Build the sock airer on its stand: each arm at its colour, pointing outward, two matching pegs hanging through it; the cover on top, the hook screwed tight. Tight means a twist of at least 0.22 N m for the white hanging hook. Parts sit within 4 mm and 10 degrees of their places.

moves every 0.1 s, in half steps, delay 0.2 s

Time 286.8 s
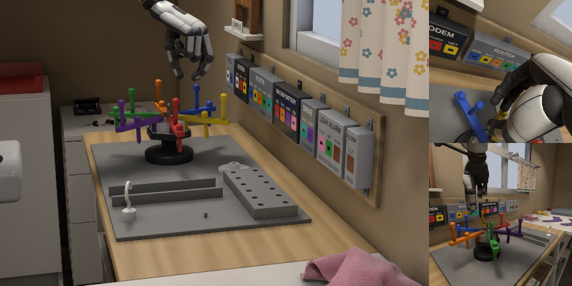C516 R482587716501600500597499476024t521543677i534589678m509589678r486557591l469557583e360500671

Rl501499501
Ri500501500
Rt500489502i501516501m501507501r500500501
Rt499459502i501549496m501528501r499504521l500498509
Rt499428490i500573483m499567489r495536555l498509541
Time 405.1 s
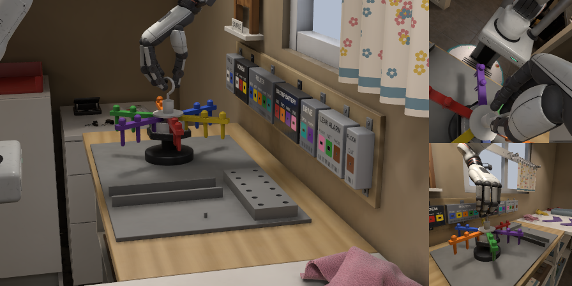C516 R469591702510600501402510484011t514547678i530578678m506579679r482572673l461575655e397516680

R497500503501520502500
hold
hold
hold
R498500501500500500500t509506499i500502501m500497499r500502500l499501500
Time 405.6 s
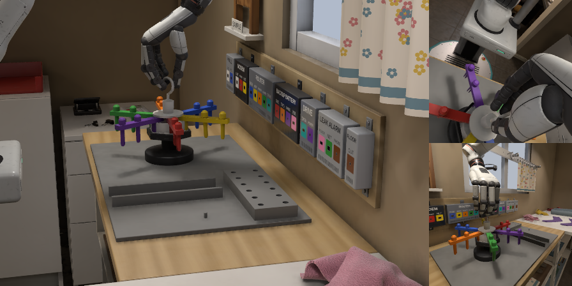C516 R469591702508600500400508502011t512546677i530578678m506580679r482572673l461575655e398516679

R498500501501496498500t509498499i500510501m500507499r500511501l498512501
R499500502501490498500t509487500i500519501m500513500r500526500l499519501
R499498502501486498500t509483500i500518499m499520500r500529500l500526500
R498498501501482498500t506485500i500516500m499517500
R498498499501478496500t501493499m500514498l501513499
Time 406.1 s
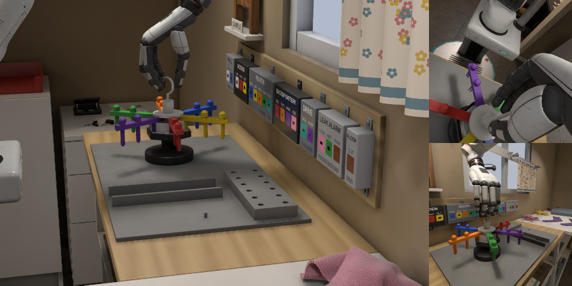C516 R469591702508600500400508496029t519539677i530591679m506588678r482589673l460590656e398516679

R501498498501474496500t500499499m500506499
R501498498501470498500i500501500m500502500
R501498498498468499500t500501500
R502498499498468501500
R502498501499468502500
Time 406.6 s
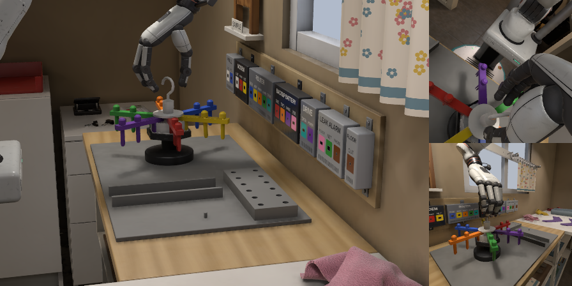C516 R469591703510599504404511472053t521529676i530603679m506604678r482604673l461607655e396515681

R502500501499466504500
R501498498497466503500
R502498501495468505500
R502498501495468505500
R504500501495466505500
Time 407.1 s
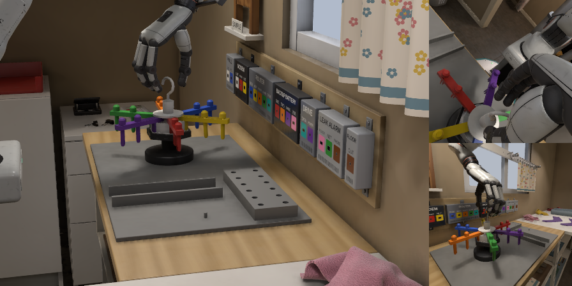C516 R470591703506600505418507444052t522530676i530603678m506603678r482604673l461607655e396515683

R501500502495468503500
R499498502495468503500
R500498500497468503500
R500494500498470501500
R501478498498480499500
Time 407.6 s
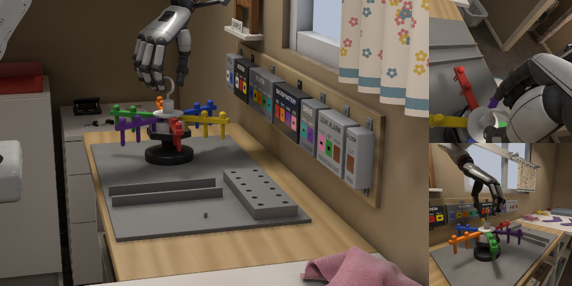C516 R471591703500600501442501419052t522530676i530603678m506603678r482604673l461607655e394515687

R498460493498490499500
R498452477500492500500
R499452460500486500500
R500462442500476500500
R499470429500470500500
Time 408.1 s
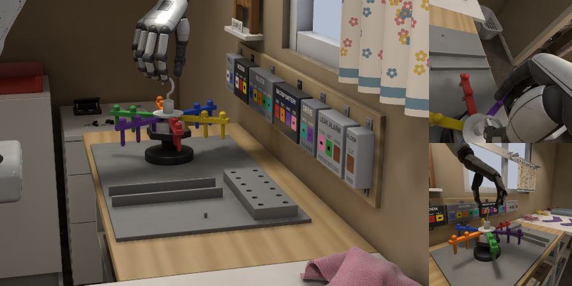C516 R471583700500600500453500412052t522530676i530603678m506603678r482604673l461607655e390513686

R497474420500468500500
R497476422498468499500
R498480433498474499500
R497484449498480499500
R499490473
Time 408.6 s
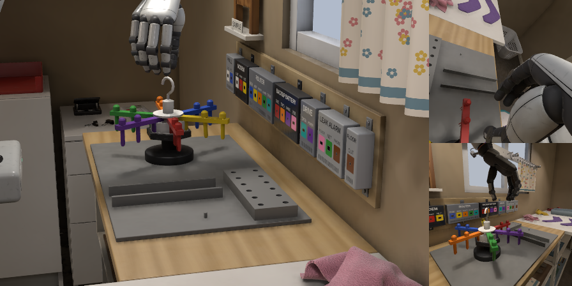C516 R471575682500600501480501402052t522530676i530603678m506603678r482604673l461607655e378506677

R498496491498496499500
hold
R498500499
hold
hold
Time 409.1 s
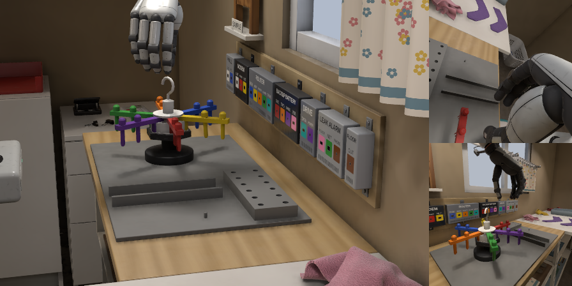C516 R471574677500600500487500401052t522530676i530603678m506603678r482604673l461607655e374504674

hold
hold
hold
hold
hold
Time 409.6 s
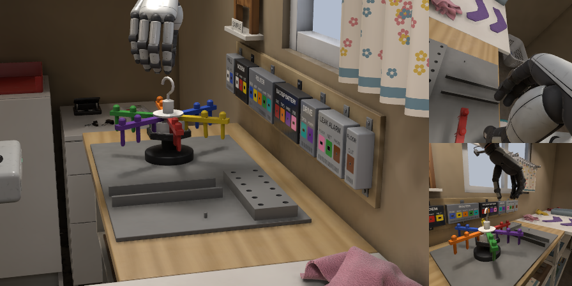C516 R471574677500600500487500401052t522530676i530603678m506603678r482604673l461607655e374504674

hold
hold
hold
hold
hold
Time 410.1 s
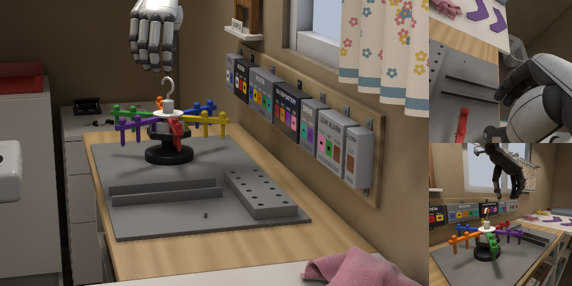C516 R471574677500600500487500401052t522530676i530603678m506603678r482604673l461607655e374504674

done
